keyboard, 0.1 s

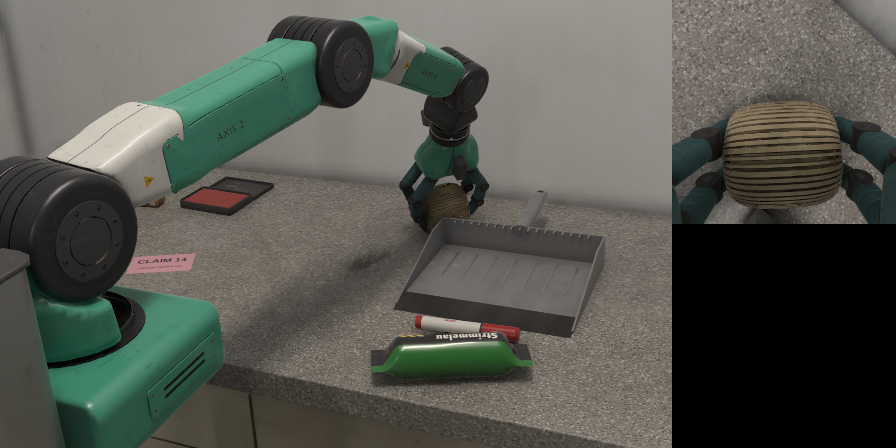R 129 596 1405, -5 92 38, 95 -7 31, 64, tips 19 -41 146, 18 39 147, -18 39 147, -18 -40 147. Camera 637, -3 40 92, 100 7 0

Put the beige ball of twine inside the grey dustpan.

> r4 x17
